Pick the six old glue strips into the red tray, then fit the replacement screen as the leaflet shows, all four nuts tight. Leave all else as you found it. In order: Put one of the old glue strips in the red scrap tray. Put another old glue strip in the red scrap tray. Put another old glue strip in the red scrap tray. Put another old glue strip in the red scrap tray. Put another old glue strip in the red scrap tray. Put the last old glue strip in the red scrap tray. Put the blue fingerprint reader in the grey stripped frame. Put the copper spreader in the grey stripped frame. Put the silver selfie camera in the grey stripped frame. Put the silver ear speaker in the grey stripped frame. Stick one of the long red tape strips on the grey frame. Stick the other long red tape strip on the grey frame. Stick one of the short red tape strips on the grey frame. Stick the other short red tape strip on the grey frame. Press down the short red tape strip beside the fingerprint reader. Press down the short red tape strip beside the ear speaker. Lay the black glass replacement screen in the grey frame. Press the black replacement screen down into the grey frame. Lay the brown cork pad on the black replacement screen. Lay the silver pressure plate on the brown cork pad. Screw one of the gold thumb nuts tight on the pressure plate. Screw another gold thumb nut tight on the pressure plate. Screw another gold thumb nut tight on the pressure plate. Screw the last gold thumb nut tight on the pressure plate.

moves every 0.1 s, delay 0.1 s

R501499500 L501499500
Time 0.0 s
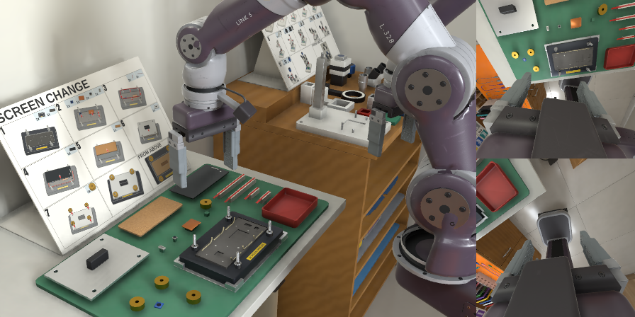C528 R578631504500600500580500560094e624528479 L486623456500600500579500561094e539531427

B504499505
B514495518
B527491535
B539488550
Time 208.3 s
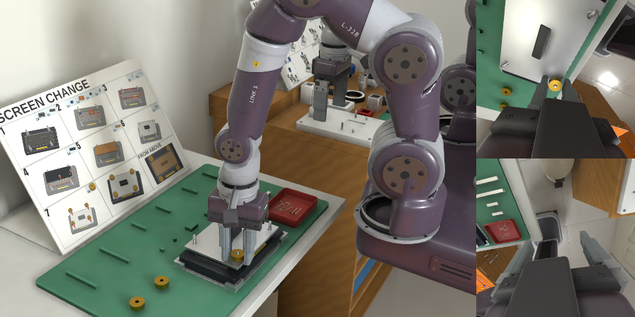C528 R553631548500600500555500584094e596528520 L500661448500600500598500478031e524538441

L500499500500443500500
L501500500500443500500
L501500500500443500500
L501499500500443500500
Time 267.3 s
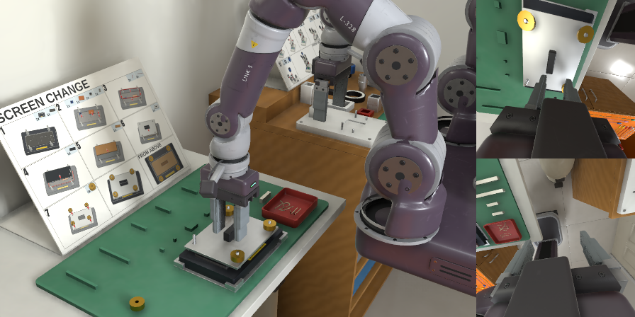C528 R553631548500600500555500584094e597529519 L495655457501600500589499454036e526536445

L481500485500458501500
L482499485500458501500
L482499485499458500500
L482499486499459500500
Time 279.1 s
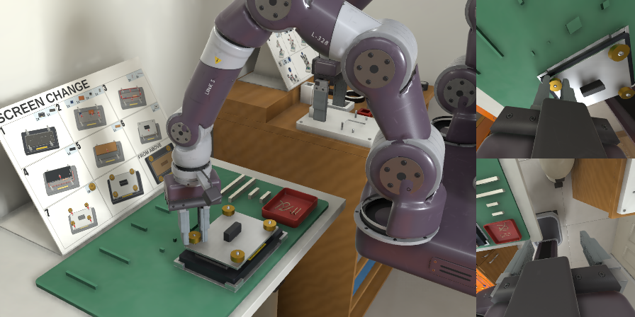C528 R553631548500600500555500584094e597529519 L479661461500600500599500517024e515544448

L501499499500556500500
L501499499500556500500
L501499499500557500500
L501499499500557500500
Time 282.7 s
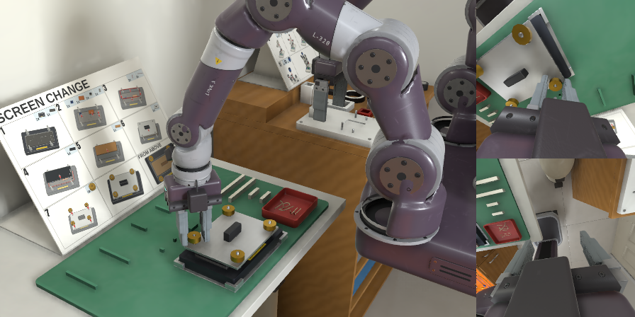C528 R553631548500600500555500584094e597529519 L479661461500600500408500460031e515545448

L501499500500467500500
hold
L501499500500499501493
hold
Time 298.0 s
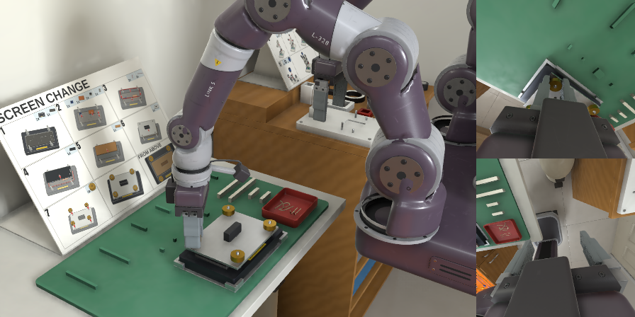C528 R553631548500600500555500584094e597529519 L479661461500600500518500598025e515545448

L502500499499557499500
L502500499499557500500
L502500499500557500500
L502500499500557500500
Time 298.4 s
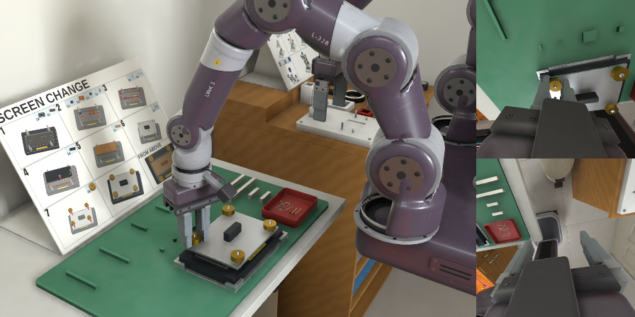C528 R553631548500600500555500584094e597529519 L479662461500600500588500548025e515545448

L502500499500557500500
L502500499500557500500
L501500499500557500500
L501500499500557500500
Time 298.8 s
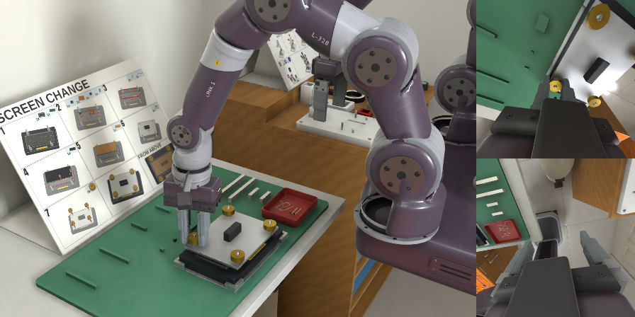C528 R553631548500600500555500584094e597529519 L479662461500600500593500463025e515545448

L501500499500557500500
L501500499500557500500
L501500499500557500500
L501500499500553500510
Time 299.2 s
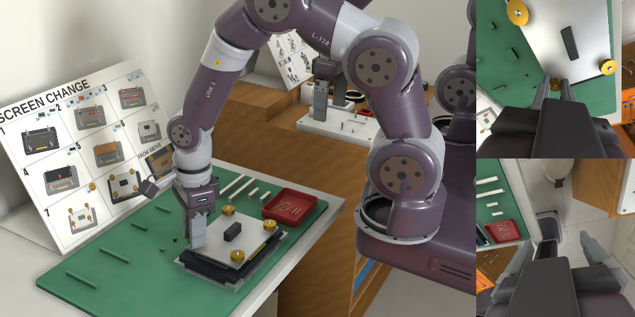C528 R553631548500600500554500584094e597529519 L479662461500600500531500405025e515545448

L501500499500533500506
hold
hold
L501499500500496500500
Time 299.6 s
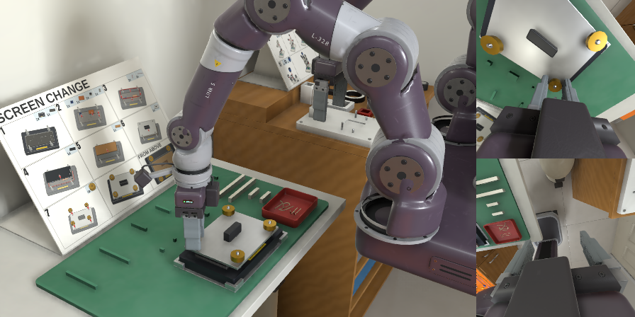C528 R553631548500600500554500584094e597529519 L480662461501600500491500400031e515545448

L501499500500476500500
L501499500500454501500
L501499499500444501500
L501499499500443500500
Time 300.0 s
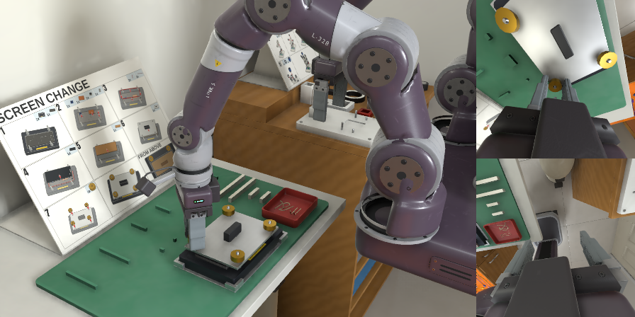C528 R553631548500600500555500584094e597529519 L480662461500600500538500407031e515545448

L500499500500443500500
L500499500500443500500
L501499500500443500500
L501499499500443500500
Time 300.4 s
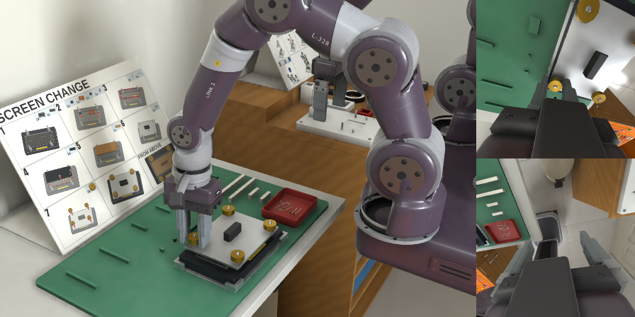C528 R553631548500600500555500584094e597529519 L479662461500600500595500470031e515545448

L501499499500443500500
L501499500500443500500
L501499500500443500500
L501499500500443500500
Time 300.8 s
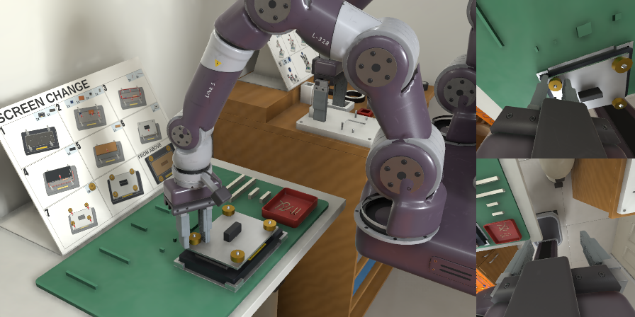C528 R553631548500600500555500584094e597529519 L479662461500600500584500555031e515545448

L501499500500443500500
L501499499500443500500
L501499499500443500500
L501499500500443500500
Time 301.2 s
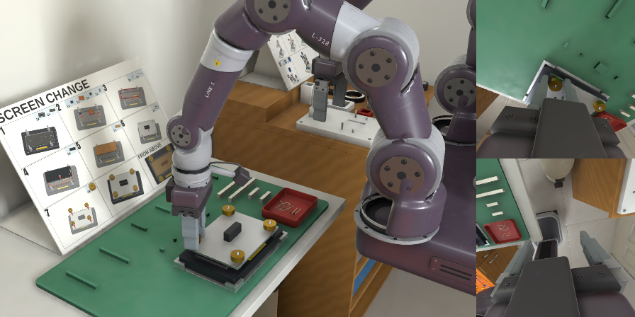C528 R553631548500600500555500584094e597529519 L479662461500600500511500599031e515545448

L501499500500444501500
L501499500500443501500
L502499499500443500500
L501499499500443500500
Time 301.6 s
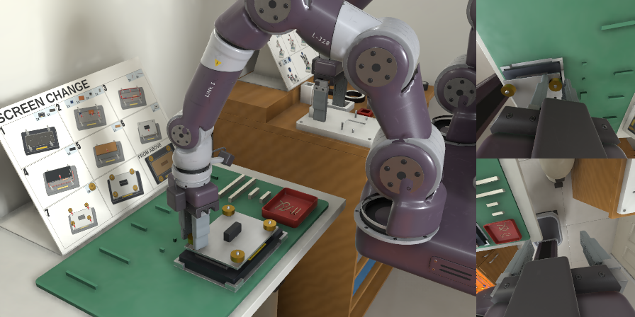C528 R553631548500600500555500584094e597529519 L479662461500600499430501572031e515545448

L501499500500443501500
L501499500500443501500
L501499500500443500500
L501500499500443500500
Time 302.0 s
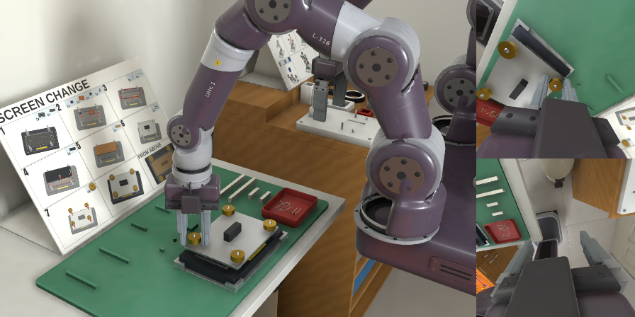C528 R553631548500600500555500584094e597529519 L479662461500600499400500492031e515545448

L501500499500444501500
L501499500500447501483
L501498500500467500500
hold
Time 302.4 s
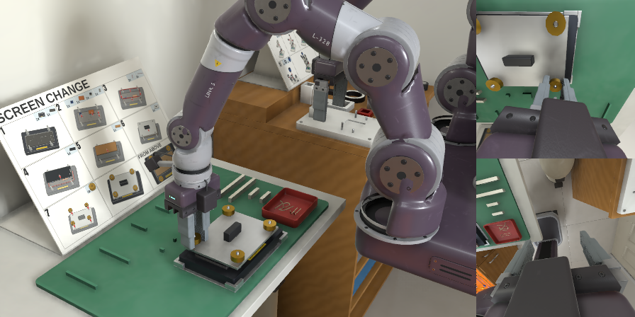C528 R553631548500600500555500584094e597529519 L479662461500600500437500423025e515545448

hold
hold
hold
L501499500500523500500
L501499500500547500500
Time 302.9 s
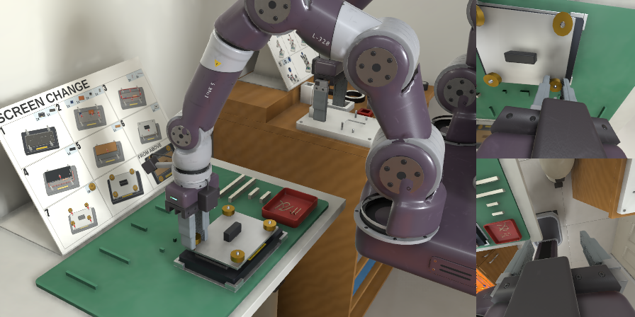C528 R553631548500600500555500584094e597529519 L479662461501600500435500424025e515545448

L501499500500554500500
L501499500500554500500
L501499500500554500500
L501499500500555500500
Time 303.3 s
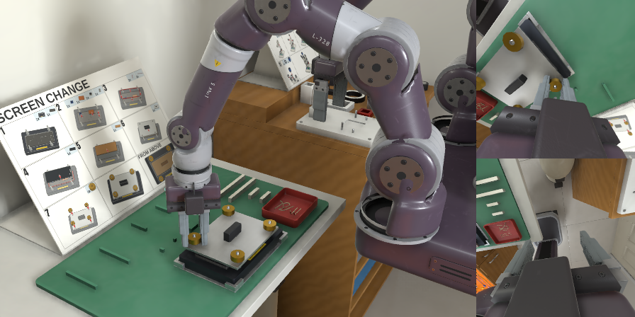C528 R553631548500600500554500584094e597529519 L479662461500600499400500496025e515545448

L502499500500555500500
L502499500500554499500
L502499500500555499500
L502499500500555499500
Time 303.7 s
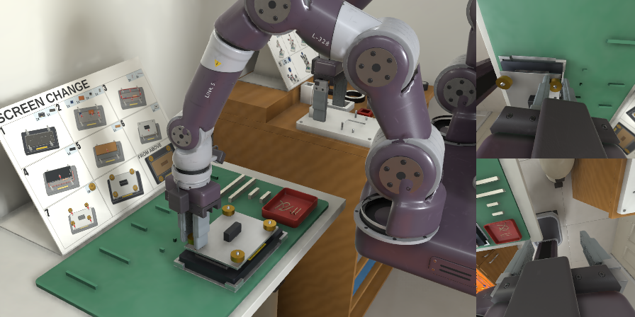C528 R553631548500600500554500584094e597529519 L479662461500600500430500572025e515545448

L502499500500555499500
L502499500500555499500
L502499499500554499500
L502499499500554499500
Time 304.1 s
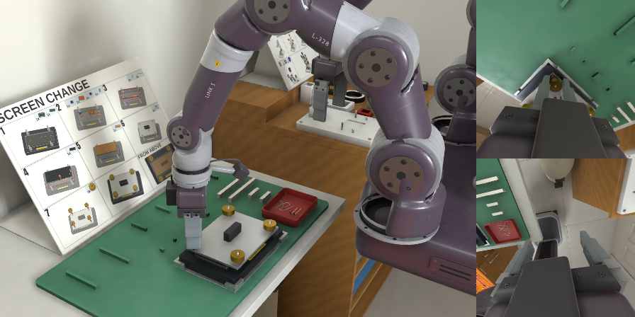C528 R553631548500600500555500584094e597529519 L479662461500600500508500600025e515545448

L502499499499554500500
L502499499499555500500
L502499499499555500500
L502499499499555500500
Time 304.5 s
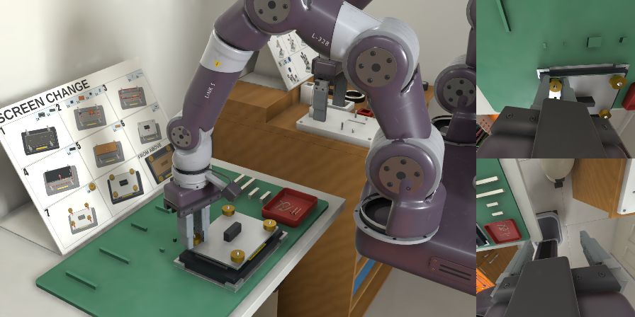C528 R553631548500600500555500584094e597529519 L479662461500600500580500560025e515545448

L502499499499554500500
L502499499499554500500
L502499499500555500500
L501499499500554500500
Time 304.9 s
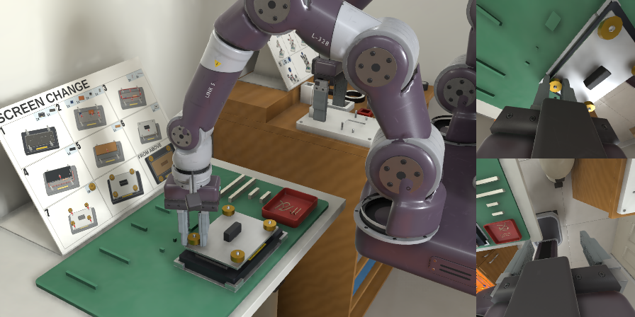C528 R553631548500600500555500584094e597529519 L479662461500600500598500481025e515545448

L501499499500549500500
L501499499500544500500
L501499499500542500500
L501499499500539500500
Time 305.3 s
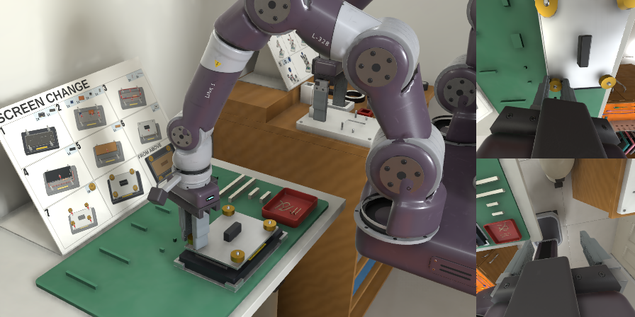C528 R553631548500600500554500584094e597529519 L479662461500600500561500421025e515545448

L501499499500524500500
L501499499500508500500
hold
hold
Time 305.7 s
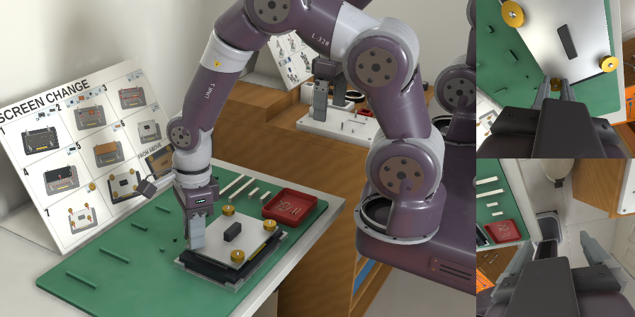C528 R553631548500600500555500584094e597529519 L479662461500600500536500407023e515545448

L502499499500512500500
L502499499500522500500
L502499499500517500500
hold
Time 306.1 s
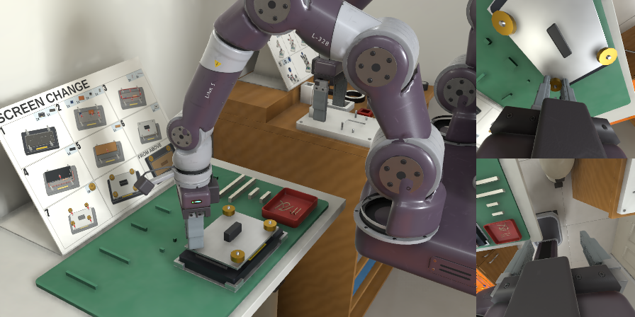C528 R553631548500600500555500584094e597529519 L479662461500600500519500402023e515545448

hold
L501499499500502500510
L501499499500502500509
L501498500
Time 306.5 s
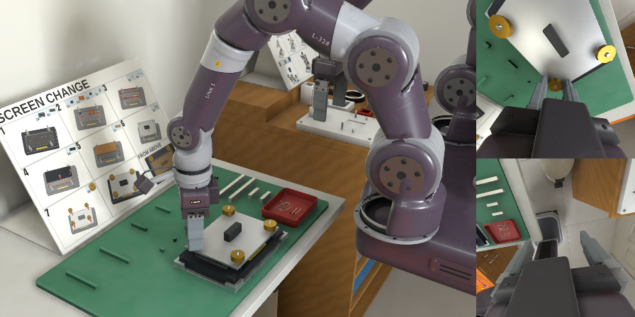C528 R553631548500600500555500584094e597529519 L479662461500600500516500401033e515545448

L501493500
L501487500
L502476499
L504465497
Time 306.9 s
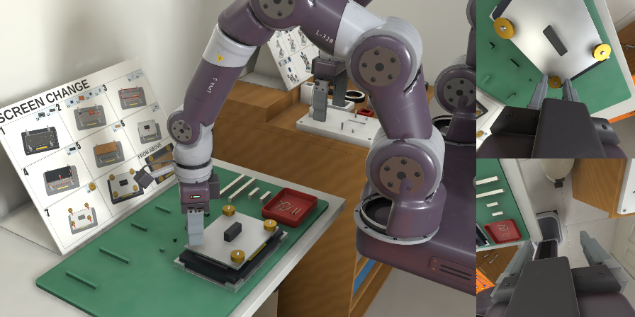C528 R553631548500600500554500584094e597529519 L480658461500600500515500401032e516544447

L509461494
L513463492499500500540
L514469492499500499540
L512476493500500499540
